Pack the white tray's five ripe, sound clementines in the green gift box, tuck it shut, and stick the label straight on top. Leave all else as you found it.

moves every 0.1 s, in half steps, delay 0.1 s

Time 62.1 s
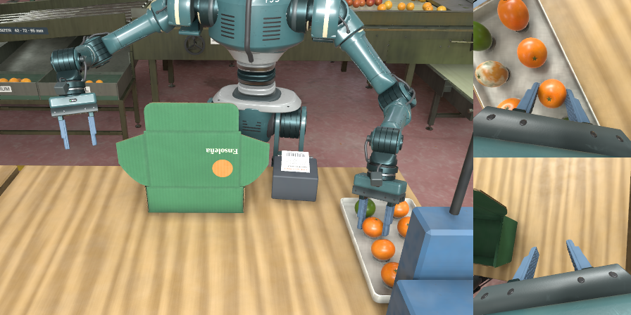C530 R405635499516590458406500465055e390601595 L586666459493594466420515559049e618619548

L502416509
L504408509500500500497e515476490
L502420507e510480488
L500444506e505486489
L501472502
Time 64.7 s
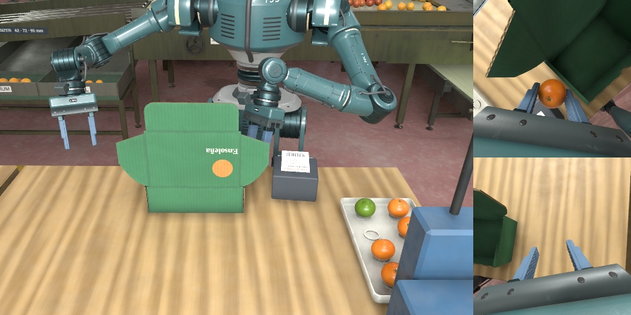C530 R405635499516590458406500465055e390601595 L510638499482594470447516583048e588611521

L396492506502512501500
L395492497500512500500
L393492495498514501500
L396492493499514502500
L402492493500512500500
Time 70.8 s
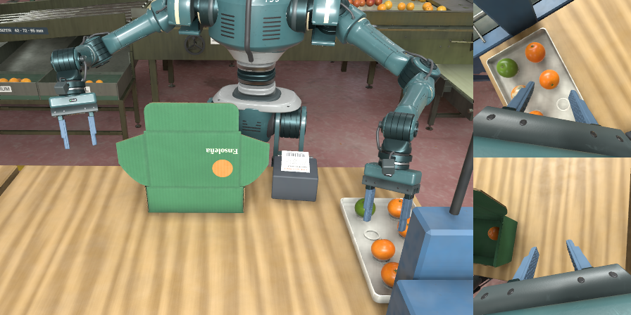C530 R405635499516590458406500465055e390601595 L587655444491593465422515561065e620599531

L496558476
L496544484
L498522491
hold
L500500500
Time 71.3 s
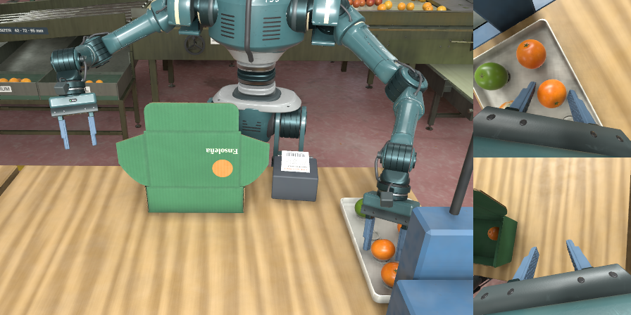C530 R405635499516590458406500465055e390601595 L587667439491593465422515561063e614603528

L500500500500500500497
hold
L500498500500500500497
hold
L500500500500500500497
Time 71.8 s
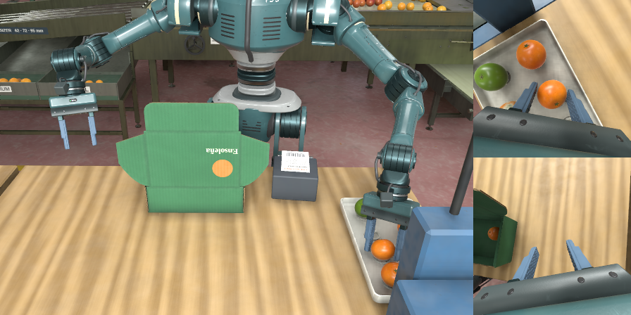C530 R405635499516590458406500465055e390601595 L587667439491593465422515561057e614603529

hold
L500500500500500500497
hold
L500500500500500500497
hold
L500494500
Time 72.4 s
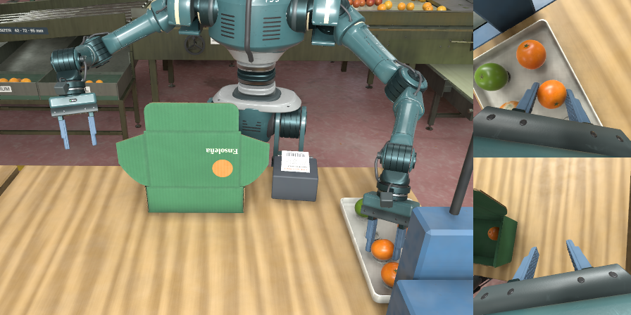C530 R405635499516590458406500465055e390601595 L587667439491593465422515561050e614603528

L501468502500500500497
L502438507
L502416509
L504408509
L502422507
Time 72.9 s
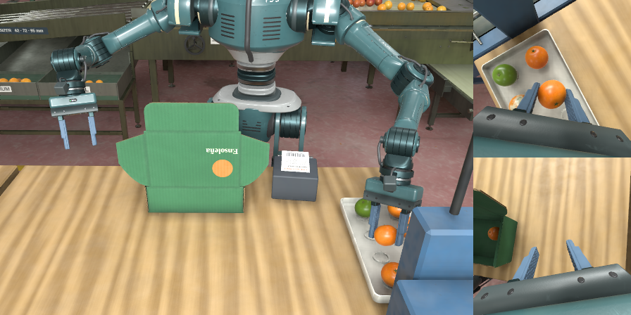C530 R405635499516590458406500465055e390601595 L587653440491593465422515561048e620596530

L501444504
L499472504
hold
hold
hold
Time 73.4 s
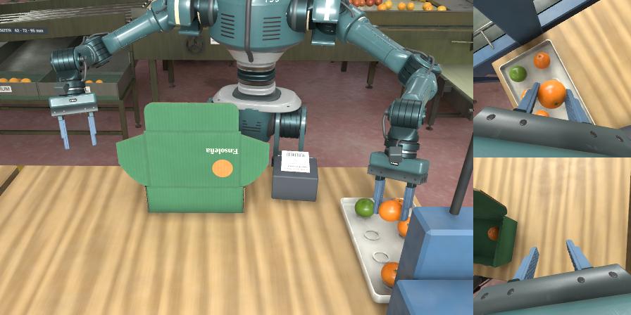C530 R405635499516590458406500465055e390601595 L587643442491593465422515561048e621594530

L500500500
L497500503
L477498523500504500500
L452498545500508500500
L433498562501512498500
L422496569501514498500
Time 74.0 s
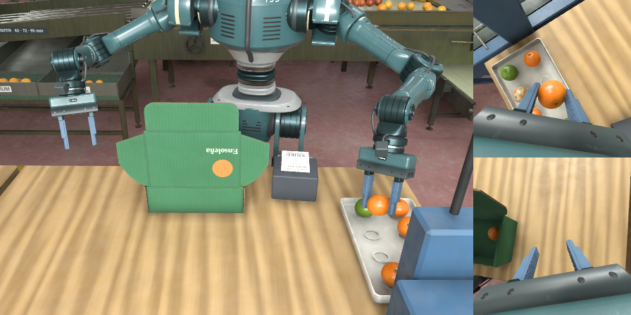C530 R405635499516590458406500465055e390601595 L578642450490593466426516565048e624594532

L419496573501514498500
L419496573502514499500
L417498574502514499500
L417496574502514501500
L420496571502514501500
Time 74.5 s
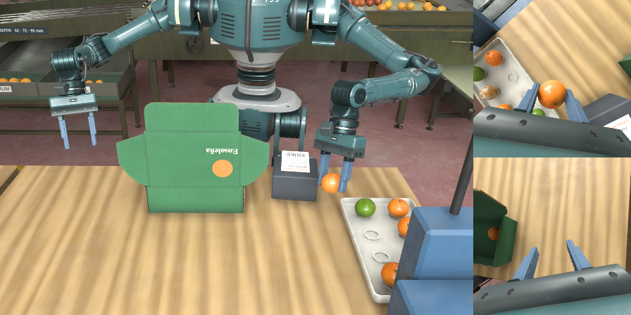C530 R405635499516590458406500465055e390601595 L556641471487594468435516575048e623597533

L419496573502516499500
L419496573501514498500
L416496570501514498500
L413496565502516499500
L409494555502516499500
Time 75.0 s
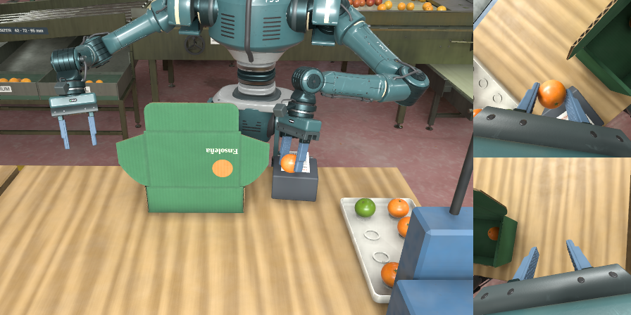C530 R405635499516590458406500465055e390601595 L533641490484594471447516583048e612603527

L403494547501514498500
L397494539501514498500
L395494524501516498500
L394494516502516499500
L394494507502514499500
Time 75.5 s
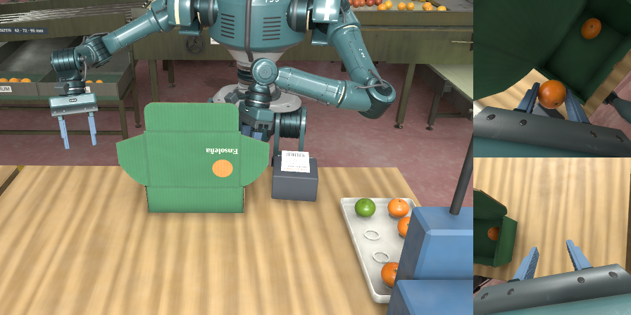C530 R405635499516590459406500465055e390601595 L505639499482595475460516590048e586607518

L392496500500514500500
L395508495500514500500
L405526490500514500500
L434560483500510500500
L464586479
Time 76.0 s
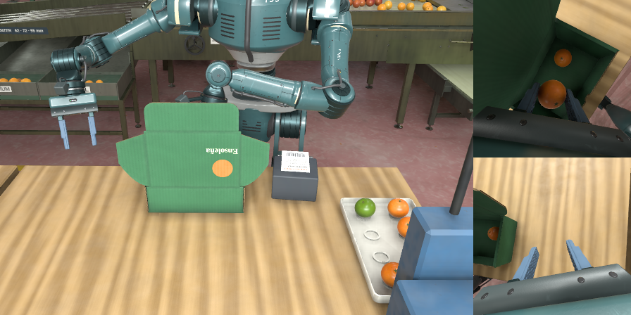C530 R405635499516590458406500465055e390601595 L479645498481596478471516594048e563606516

L485598479
L497592481
L502572486
L502550494500500500511
L502526499
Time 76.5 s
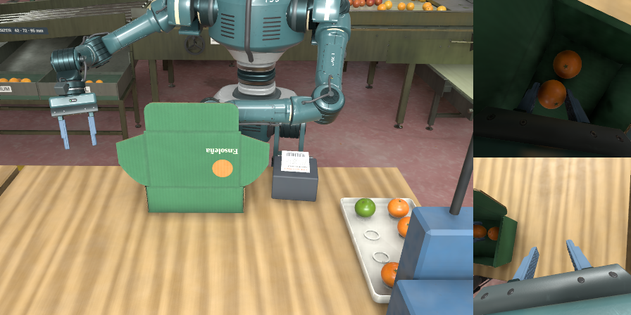C530 R405635499516590458406500465055e390601595 L477666494481596478471516594053e561612521

L502508501
hold
L500494500e501506504
L501468504
L501440513
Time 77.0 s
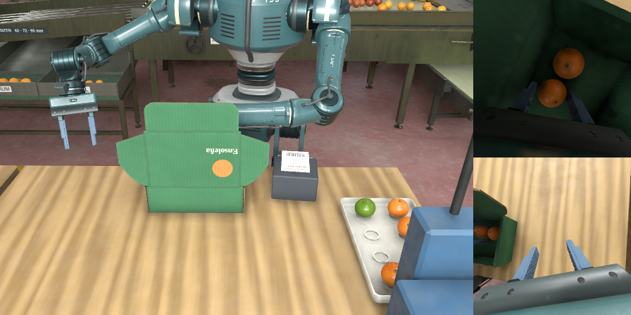C530 R405635499516590459406500465055e390601595 L477665494481596478471516595059e561613521

L504414516
L508404517500500500509
L527408516500496500500
L552424513500492500500
L579456508500490500500
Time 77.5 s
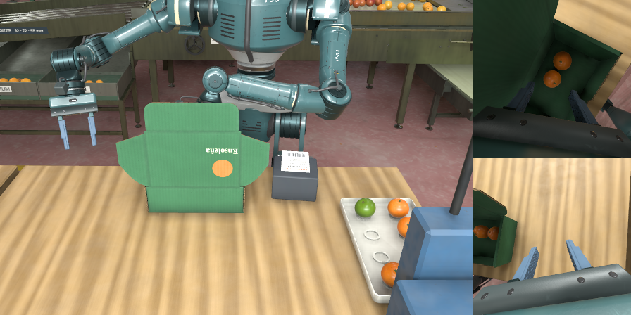C530 R405635499516590458406500465055e390601595 L483641499481595477469516594068e566606516

L598488501501486498500
L607506497501484498500
L609512498500484500500
L607512497500484500500
L607512495500484500500e596502536
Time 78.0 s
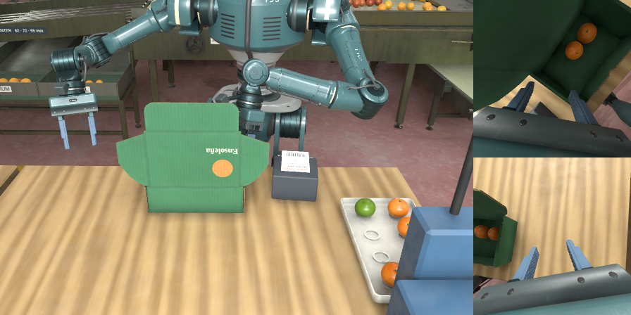C530 R405635499516590458406500465055e390601595 L512641498484595474456517588068e593607519

L604510492500484500500
L605510490501484498500
L605510488501484498500
L604510486500484500500
L606510484498484499500
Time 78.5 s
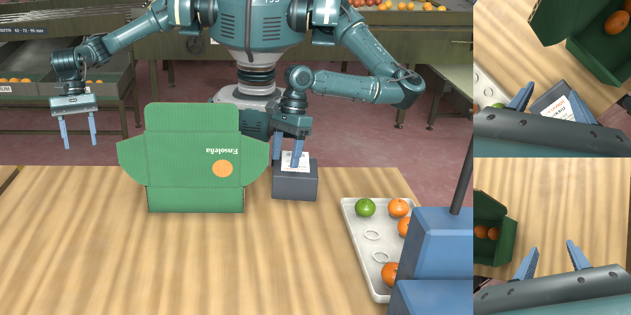C530 R405635499516590458406500465055e390601595 L541643495488595471443517580068e618602532

L606510484498484499500
L603510481500484500500
L604508478500484500500
L604508478500486500500
L604508478500486500500
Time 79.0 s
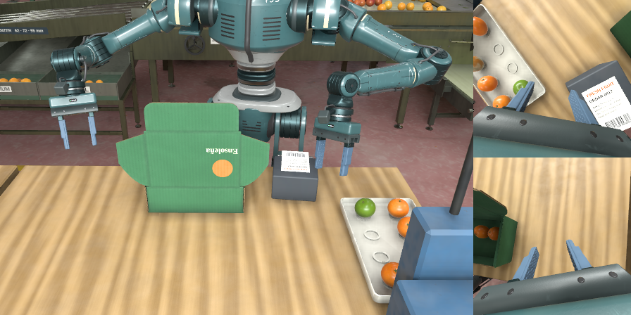C530 R405635499516590458406500465055e390601595 L570646489493595469432518571068e637589547

L604508479500484500500
L604508479498484499500
L604510479498484499500
L600508478500484500500
L580506481500488500500
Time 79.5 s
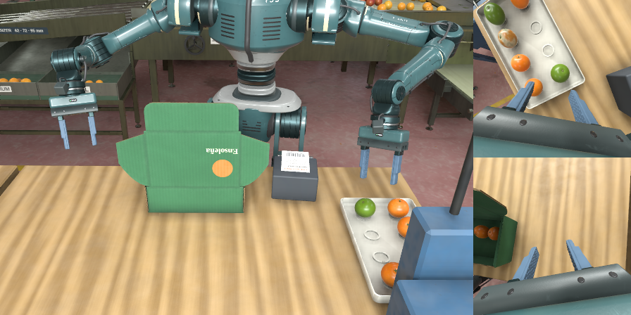C530 R405635499516590458406500465055e390601595 L598648483497595468422518559068e644576558

L555504489499492498500
L531502494
L509500498500498500500
hold
L500500500
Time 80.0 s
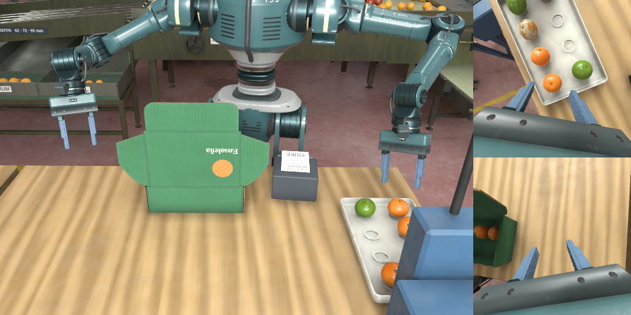C530 R405635499516590458406500465055e390601595 L606648482499594467419519556068e645574560

L500504500
L503526503
L505550504500500500497
L505564495
L502568486
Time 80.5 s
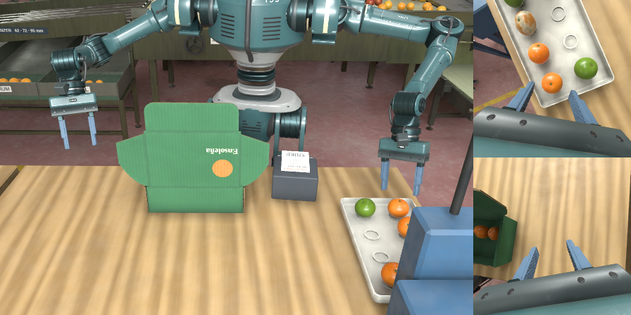C530 R405635499516590458406500465055e390601595 L607658481499594467419519556065e644578559

L501558484500500500497
L499542487
L500522494
hold
hold
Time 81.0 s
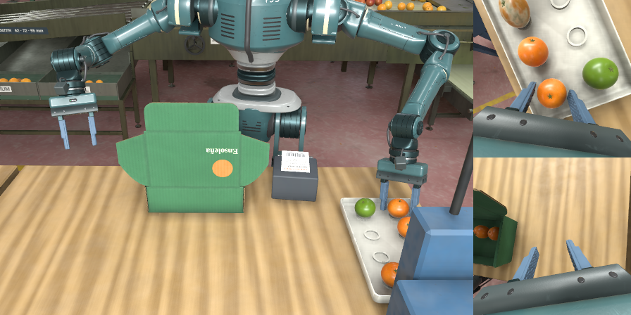C530 R405635499516590458406500465055e390601595 L607667479499594467419518556062e642584556

L500500500500500500497
hold
L500500500500500500497
hold
L500498500500500500497
